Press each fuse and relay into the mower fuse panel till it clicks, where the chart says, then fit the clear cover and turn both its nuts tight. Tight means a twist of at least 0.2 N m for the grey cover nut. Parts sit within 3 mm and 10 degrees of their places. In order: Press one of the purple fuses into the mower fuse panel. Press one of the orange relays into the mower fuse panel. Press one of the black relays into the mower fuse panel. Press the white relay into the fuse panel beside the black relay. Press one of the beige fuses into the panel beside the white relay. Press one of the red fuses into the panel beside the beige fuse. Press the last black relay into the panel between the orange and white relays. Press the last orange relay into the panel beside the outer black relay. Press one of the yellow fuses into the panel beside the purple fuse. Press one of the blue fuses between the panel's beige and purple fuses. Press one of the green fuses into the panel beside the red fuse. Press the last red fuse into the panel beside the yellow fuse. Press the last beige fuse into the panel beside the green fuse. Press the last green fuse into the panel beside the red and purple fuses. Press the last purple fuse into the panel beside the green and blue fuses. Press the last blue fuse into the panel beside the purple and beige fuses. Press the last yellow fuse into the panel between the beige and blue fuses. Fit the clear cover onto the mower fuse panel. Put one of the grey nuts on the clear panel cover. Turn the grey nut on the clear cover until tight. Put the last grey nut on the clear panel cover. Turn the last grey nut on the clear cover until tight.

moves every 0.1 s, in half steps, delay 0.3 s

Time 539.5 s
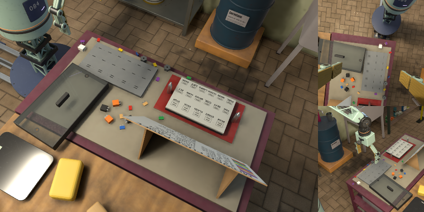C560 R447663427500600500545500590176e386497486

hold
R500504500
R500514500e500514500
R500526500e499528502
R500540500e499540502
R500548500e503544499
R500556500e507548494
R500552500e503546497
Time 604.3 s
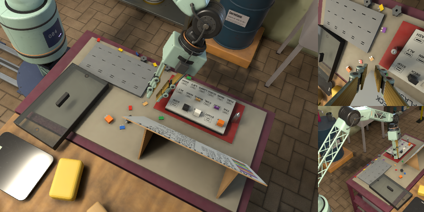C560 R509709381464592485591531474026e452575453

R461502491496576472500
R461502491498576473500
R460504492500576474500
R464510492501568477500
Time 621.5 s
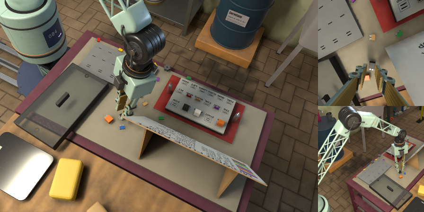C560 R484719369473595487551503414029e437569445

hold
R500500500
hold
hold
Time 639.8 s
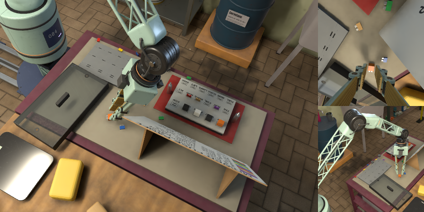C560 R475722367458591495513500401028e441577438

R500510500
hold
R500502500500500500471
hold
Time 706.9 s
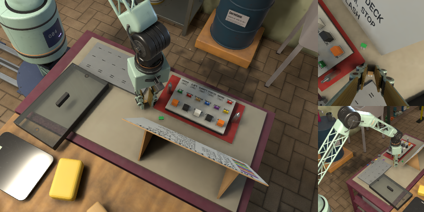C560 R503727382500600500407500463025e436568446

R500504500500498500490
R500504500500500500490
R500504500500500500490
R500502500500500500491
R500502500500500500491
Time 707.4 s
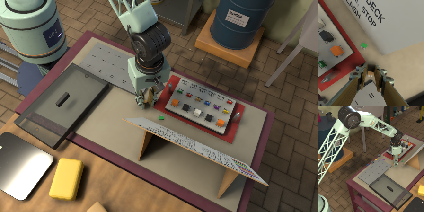C560 R503727382500600500407500463019e436568445

R500502500500500500491
hold
hold
R500490500
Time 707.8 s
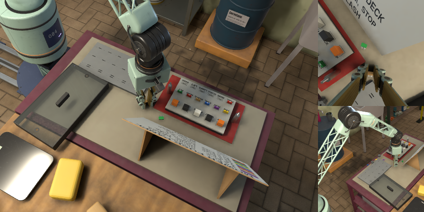C560 R503727382500600500407500463017e436568445

R500474500
R500446500
R502426501499502502500
R507412505499504508500
R514414512498508516500
R530436521494514532500
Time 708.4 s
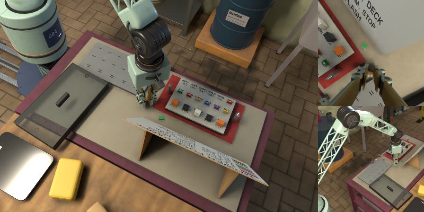C560 R503720382500600500407500463017e433564449

R542456530485522543500
R553478534471526551500
R556488538459526553500
R560492539446526547500
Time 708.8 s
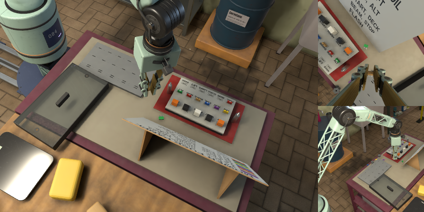C560 R507704385487599497405487470017e440566455

R559494541435524543500
R557492540424518532500
R558494539420512522500
R556492538417508512500
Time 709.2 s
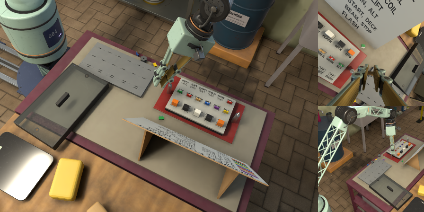C560 R518700393454586477412453498017e466581465

R555492535417502503500
R553492534416496494500
R551492534419490487500
R547500532426486481500
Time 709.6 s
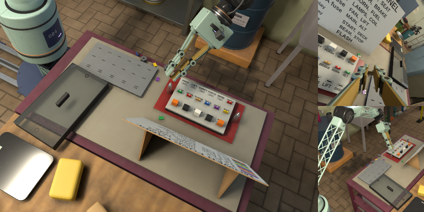C560 R530698400441558443420451534017e483594482

R543512528435484478500
R532534522449486482500
R522556515467490486500
R512570507481494492500
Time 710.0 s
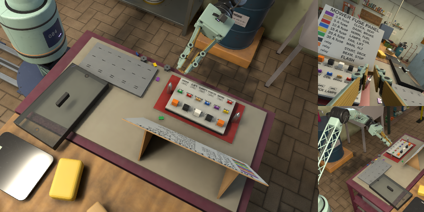C560 R540697406450526418414482547017e493604495

R504574502
R500562500
R498542499
R500518500
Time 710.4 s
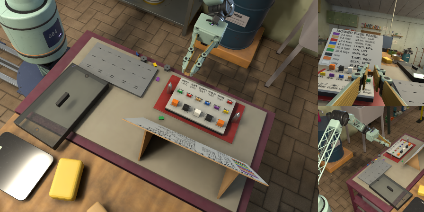C560 R544709409456510411410500544017e500617498

R500506500
hold
hold
R499502497
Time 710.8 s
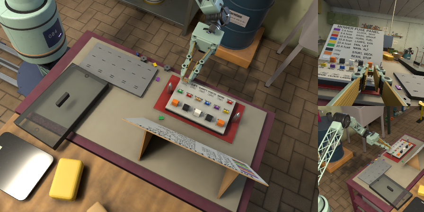C560 R544716409457510410410500544017e502620497

R497506497
R499508497
R501508498
R500508500
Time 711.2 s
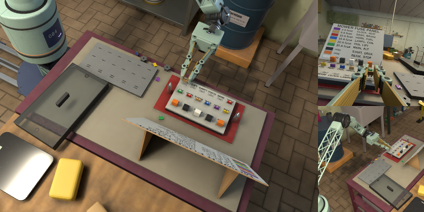C560 R544716409457511411410500544017e502620497

R498510499
R500516500
R500522500
R500526500
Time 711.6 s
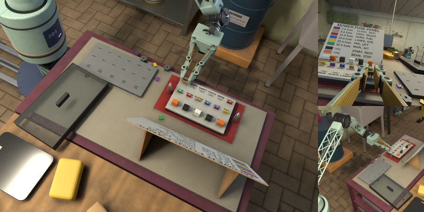C560 R544718409457511411410500544017e502621497

R500526500
R499524497
hold
R499520497
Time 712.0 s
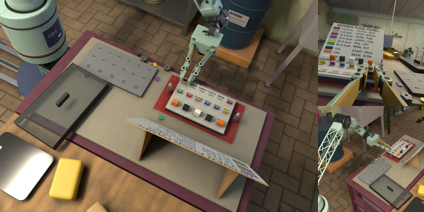C560 R544719409457509410410500544017e503623497

hold
hold
R499510497
R499502497505500498510
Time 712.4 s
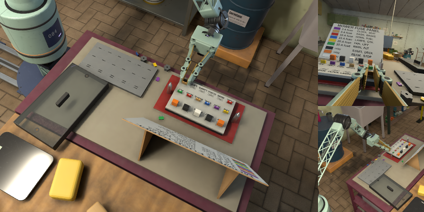C560 R544720409457508410410500544017e504624497

R499500497505500498508
hold
hold
R500498500
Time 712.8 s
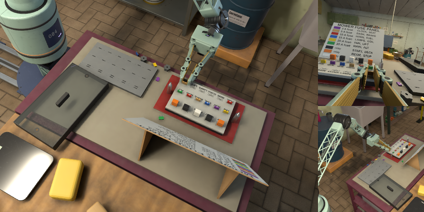C560 R544720409457510410410500544028e503623497

R500488500
R500474500
R500450500
R499430497502500501500
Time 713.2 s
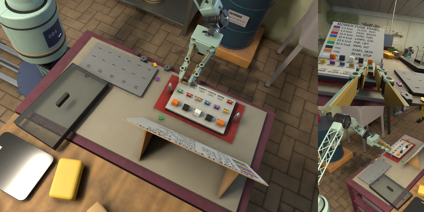C560 R543719408457511411410500544026e503622497

R495424491510506502500
R487436480523514503506
R478460463540524501500
R468482450556530499500
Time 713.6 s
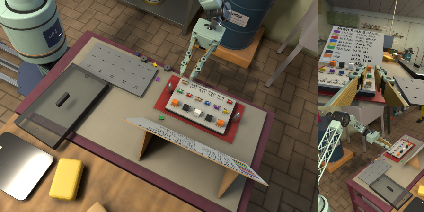C560 R543706408456513411410498544026e498612497

R463500442568530491500
R459508436571528484500
R458508433571524473500
R461514432570520466500
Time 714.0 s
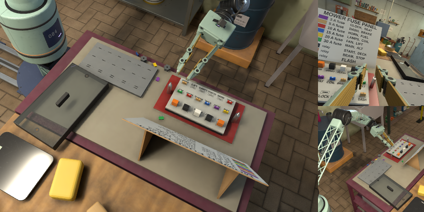C560 R537701399441542431420480556032e490603484

R460508434563516456500
R462512435557512450500
R461510437549510444500
R462512435540508439500
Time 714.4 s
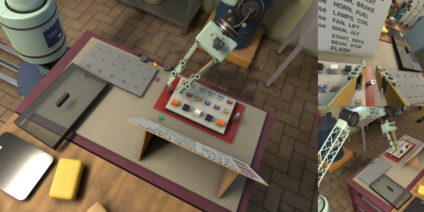C560 R529703386447579468423470556032e475594462

R466520441529506438500
R469534449518506445500
R480552464510504459500
R488562482505502476500
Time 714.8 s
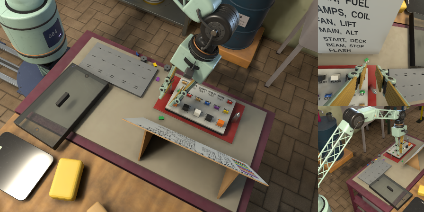C560 R521706373480598495417486554032e452580446

R495558491500502489500
R498542499
R499524502
hold
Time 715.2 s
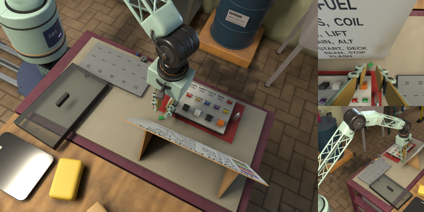C560 R518716368499600501417499555032e443577440

hold
hold
R500502500
hold
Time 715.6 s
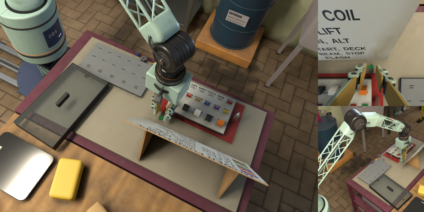C560 R518720368500600500417500556032e443578439

hold
hold
R500502500
hold
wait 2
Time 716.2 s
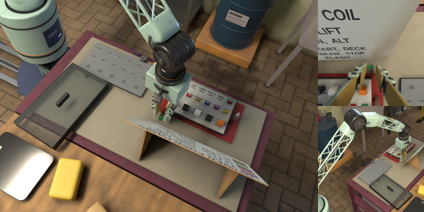C560 R518721368500600499417500556032e444578439

R500506500
R500514500
R502524501501498498500
R502528501
R500524500
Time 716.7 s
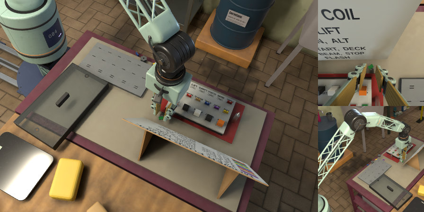C560 R518721368500600500417500556032e444579439

R500516500
R500506500500500500500
R500504500500500500488
hold
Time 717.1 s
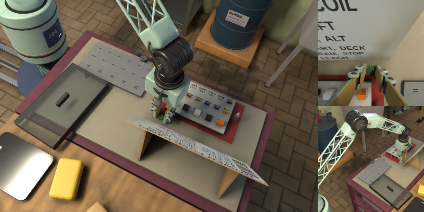C560 R518727369500600500416500555032e445580437

hold
hold
hold
hold
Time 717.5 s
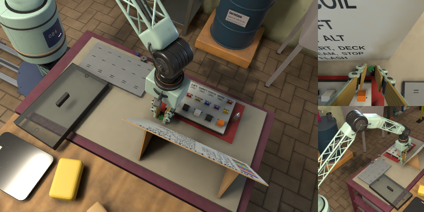C560 R518727369500600500416500555023e445581437

R496500500500498500500
R487496506500496500500
R469496513500488500500
R451494521501482498500
R440498525500480500500
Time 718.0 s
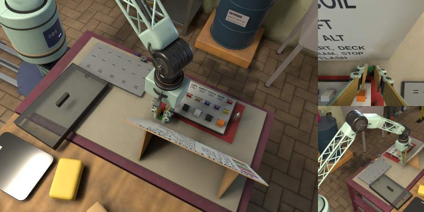C560 R517727369500600500416500554023e444580438

R437498526502480501500
R440500525501478503500
R443500522501480503500
R461504517501486503500
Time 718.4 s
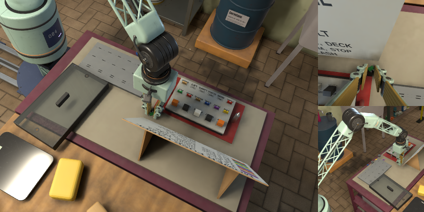C560 R506726374501600499409502542023e437572441

R479506509
R494506504503498503500
R497502501501498503510
R500502500500500500509
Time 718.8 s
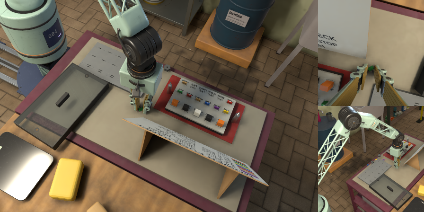C560 R498727378501600499405501532023e433568443

R500502500500500500500
hold
hold
R501496498500498500500
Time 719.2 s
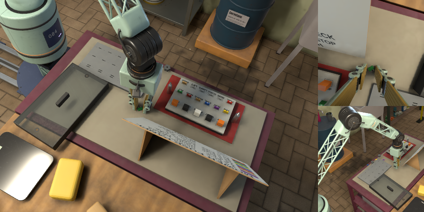C560 R498727378500600500405500532032e433568443

R501488498500494500500
R502476496500480500500
R503472493500464500493
R505474489500444500500
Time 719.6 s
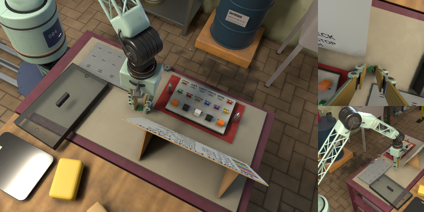C560 R498726377500600500405500530032e433568443

R506480485500432500500
R505488487500432500500
R505496489500442500500
R503502493500462500500
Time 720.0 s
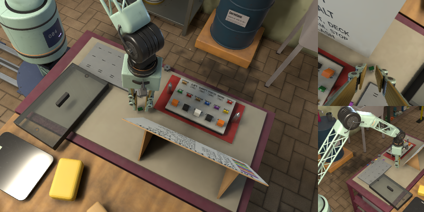C560 R498721375500600500400500494025e432567444

R502504494500480500500
R501506498500492500500
hold
hold
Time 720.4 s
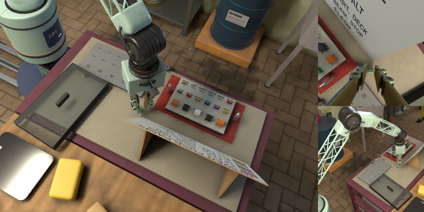C560 R499720374500600500406500465025e432567443

hold
hold
hold
R500498500
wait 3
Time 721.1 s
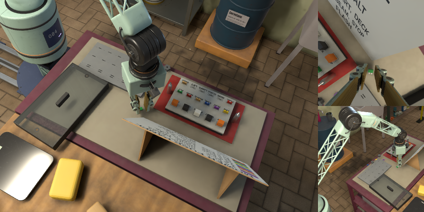C560 R499721374500600500407500463025e432568442

R499506502
R499514502
R499524502
R500530500500498500500
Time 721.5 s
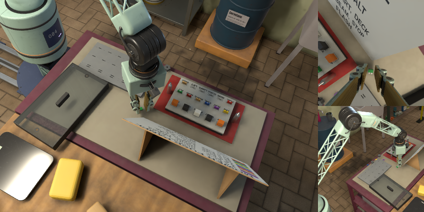C560 R499721374500600500407500463025e432568442

R500526500
R500516500
R500506500
hold
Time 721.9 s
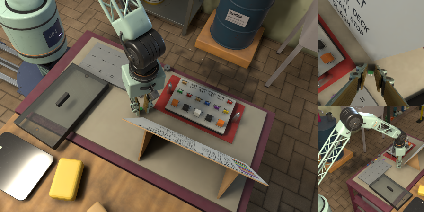C560 R499726374500600500407500463025e434570441

hold
R500502500500500500490
R500502500500500500490
R500502500500500500490
R500502500500500500481
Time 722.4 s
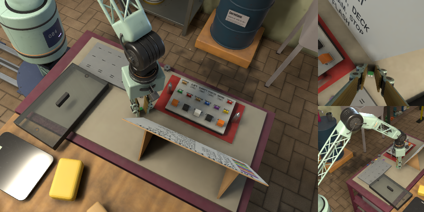C560 R499727374500600500407500463025e434570441

hold
hold
hold
hold
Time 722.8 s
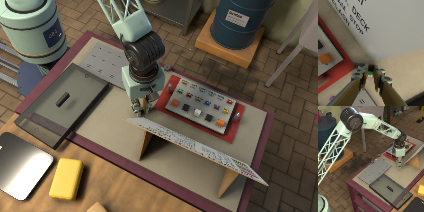C560 R499727374500600500407500463017e434570441

R500490500
R500474500
R500448500
R504430502
R517424505499502508500
R539432509494506519500
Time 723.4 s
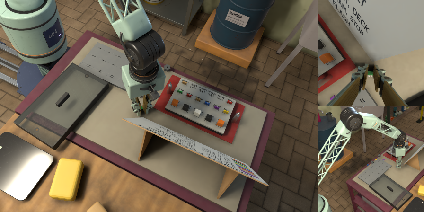C560 R499724374500600500407500463017e432568443

R569456517486512533500
R591476522477514540500
R604494525465516544500
R606500526456518540500
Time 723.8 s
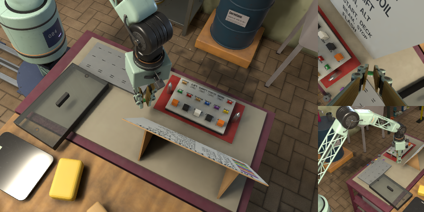C560 R504709375493600498406493466017e438568448

R608504527447518535500
R604504525439516527500
R604504525435514523500
R602502524428512514500
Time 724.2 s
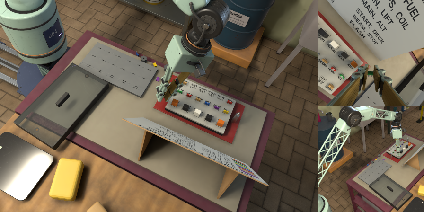C560 R524706380465591479409461483017e465586457

R604502525423510508500
R604500525418508499500
R606502526416504494500
R602504524415500487500
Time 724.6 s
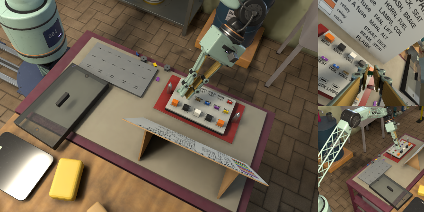C560 R545706384449570449415449514017e488608471

R598504525418496480500
R584512521427492477500
R569524517439490480500
R546538510458490487500
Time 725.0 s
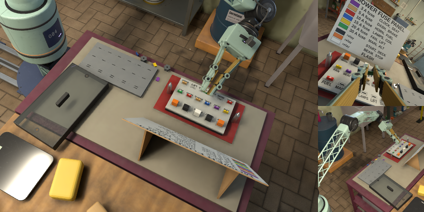C560 R566706389449537422414470542017e504633484

R527546507473492491500
R512538503
R506530502
R500514500
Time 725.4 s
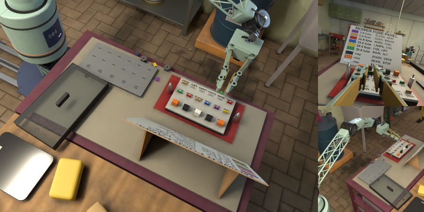C560 R578711392456513411410497544017e511651489

R500506500
hold
hold
R499504497
